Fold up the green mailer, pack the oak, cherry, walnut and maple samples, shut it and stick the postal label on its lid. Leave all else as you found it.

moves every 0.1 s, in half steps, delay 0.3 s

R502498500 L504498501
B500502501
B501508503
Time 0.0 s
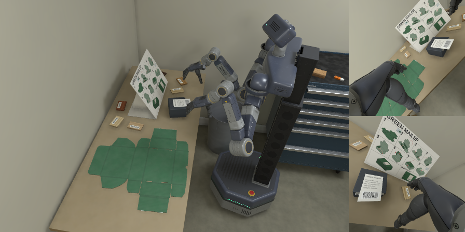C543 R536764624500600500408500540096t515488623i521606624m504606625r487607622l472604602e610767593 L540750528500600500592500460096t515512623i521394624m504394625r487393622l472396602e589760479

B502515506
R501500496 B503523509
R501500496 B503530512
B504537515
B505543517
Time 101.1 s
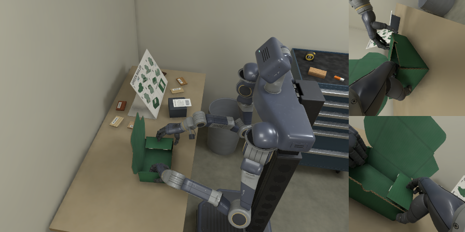C543 R497792515473596502404473506082t515501624i521595625m503601624r488590622l472592608e604782534 L483803461443581508492505400014t515464622i520435625m504436624r488436621l472436609e575775398

L496498500t504478491i499515495m500505498r500502499
Lt504478490i499514495m500505498l500501500
Lt503479491i499514495m500504499l500502500
Lt503478490m500505499
Lt504477489i500515494r500502500l500502500
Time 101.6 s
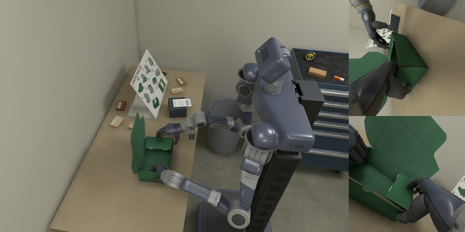C543 R497792515473596502404473506082t515501624i521595625m503600624r488590622l472592608e604782534 L483803461443582508493504400005t515460622i521441624m504439623r488438620l473437609e574775398

Lt504475488i500516493m500506498l500502499
Lt504474487i500517493
Lt504473486m500507497r500503499l500502499
Lt504471486i498518493
L502498504t504470485m501507497r500503499l500501500
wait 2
L498514504t505473487i501517493
L498526504t504478490i501515494m500506498
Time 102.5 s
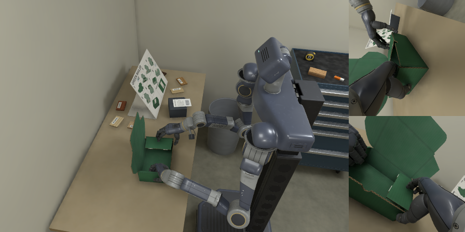C543 R497792515473596502404473506082t515501624i521595625m503600624r488590622l472592608e604782534 L483803461443582508492504400004t515460622i519442624m504441623r487440620l472439609e574774398

L500532502500500500500t504481492i501513495m500505498
Rt500495500i500502500m501496501r500508500l500506497 L498536502500500500500t504480491i500511496m500503499r501501500
L496536502498500502500t504482492i500510496
Rt500495500m501495501 L496530502498500504500t505483493i499509497m500502500
Ri500501500m501493502 L496530502498500504500t506484494r500501500
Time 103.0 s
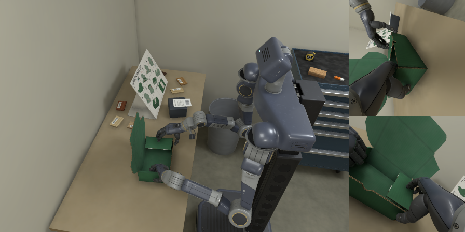C543 R497792515473596502404473506082t515502624i521596625m503602624r488590622l472592608e604782534 L483804461441580508492505400004t512460622i521442624m504441623r487440620l471439609e575775399

Rm501492502l500501500 L496530502498502504500
Rm501491502 Lt506484494i500508497
Rm501490502 L496530502498502502500t505485494
Lt505485495
Rm501489501
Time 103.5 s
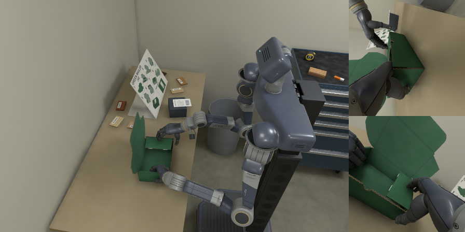C543 R498792515473596502404473506089t515496624i521598625m504602625r488598622l472599605e604782534 L482806461438578508493505400005t511461622i520442624m504441624r488439621l472439609e578776401

Rm501489501
Rm501488501 L496532502
Rm501487501 L496534500
hold
Rm501486501
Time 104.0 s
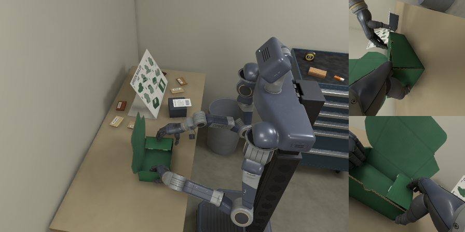C543 R497792516473596502404473506089t515496624i521598625m504601625r488598622l472598605e604782534 L482806461438578508493505400005t511461622i521443624m504441624r488440621l472439609e578776401

hold
Rm500486501
hold
hold
R507490527t500509500i500491500m500489500r500493500l500493503 L488520501498506500500
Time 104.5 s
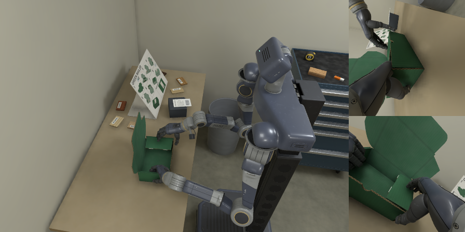C543 R497792516472596502404472506087t515496624i521598625m505597625r488598622l472598605e604782534 L482806461439579508493505400005t511461622i521443624m504441624r488440621l472439609e578776401

R512468551t500513500i500487500m500487500r500489500l501490504 L482512502498510496500
R509452563t500512500i500487500m500488499r500489500l501490503 L482510502
R507452562500496498500t500512500i500487500m500490500r500489500l500489501 L490510501
R506466552498480500500t500510500i500494500m500495500r500488500l500489500
R501482540496464504500t500504500i500495500m500496500r500495500l500496500
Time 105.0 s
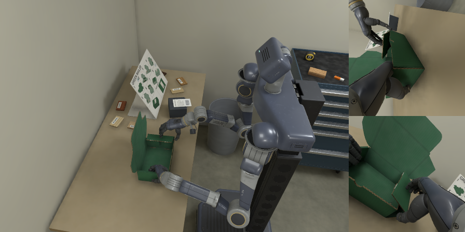C543 R499787522475597502403475506066t515505624i521588625m504585625r488590622l472591609e605782533 L481806462441580510489505401005t511461622i521442624m504441624r488440621l472439609e573775398

R494490535497456508500t500503500i500496500r500495500l500497500
R491494531497452510500t500499500i500499500m500499500
R491498531495450511500t500506500i500497500m500498500
R489498531495452511500t500502500i500499500m500499500
R489498531495452511500t500506499i500496500m500498500
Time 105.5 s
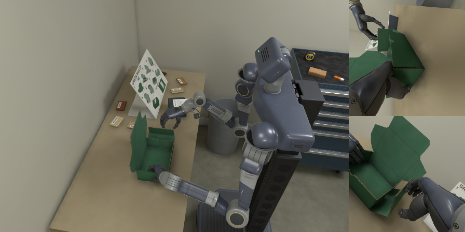C543 R499781533473596494405472484048t515515624i521578625m504577625r488579622l473581609e600782535 L480806462440580511489505401005t511461623i521443624m504441624r488440621l472439609e573774398

R489500527495450509500t500499500i500499500m500501500
R489502523495450509500m500501500
R488504519495452511500i500501500m500501500
R488506515491452509500t500499500i500501500e459478561
R487508510487452508500
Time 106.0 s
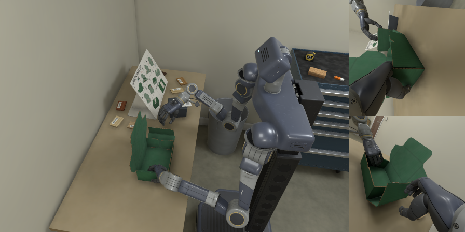C543 R496780541471592475428462442041t515519624i521575625m504576625r488577622l473579609e590781546 L480806462440580511489505401005t511461623i521443624m504441624r488440621l472439609e573774398

R486514504485454508500
R488516497485454508500
R487518493485454506500
R487520489485456506500
R487528475485468506500
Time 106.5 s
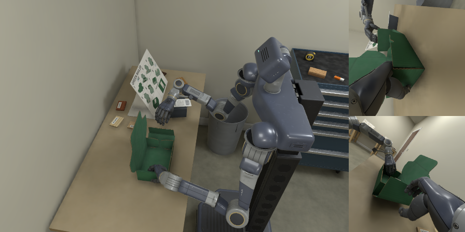C543 R493783543479586453464449422044t515517624i521576625m504576625r488577622l473579609e577775561 L480806462440580510489505401005t511461623i521443624m504441624r488440621l472439609e573774398

R492538463486480504500
R495540458492492501500
R495536458496498500500
R495524456
R495510454
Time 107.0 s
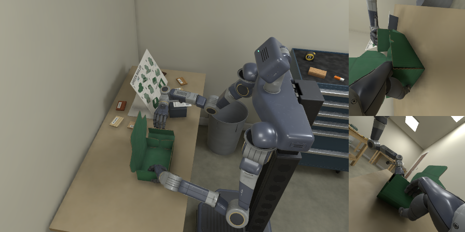C543 R490790537492578437491437423044t515517624i521576625m504576625r488577622l473579609e564767565 L480806462440580510489505401005t511461623i521443624m504441624r488440621l472439609e573774398

R497498458504502500500
R497492460508500499500
R498490464510500497500
R496492466510500499500
R498494468510500499500
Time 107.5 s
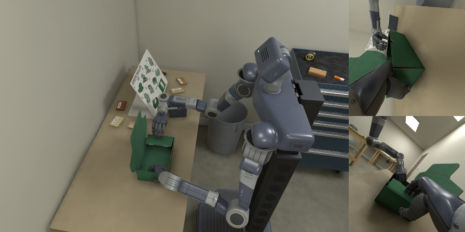C543 R489793525492578438491437423044t515517624i521576625m504577625r488577622l473579609e564770560 L480806462440580511489505401005t511461623i521443624m504441624r488440621l472439609e573774398

R499498470514500498500m499499501
R499502478524500497500
R498504484532500496500e495494509
R499506490534500496500t500501500
R499510492536502496500
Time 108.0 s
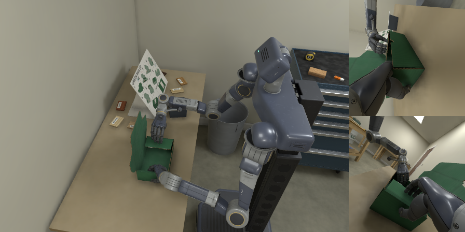C543 R488792517494585448490447415045t515516624i521576625m504577626r488577622l473579609e564771558 L480806462440580510489505401005t511461623i521443624m504441624r488440621l472439609e573774398

R499514490538500496500m501499499
R499516490536500496500
R499516492536500496500 Lt504485495l499501500
R499516492536500496500
R499516494536500496500
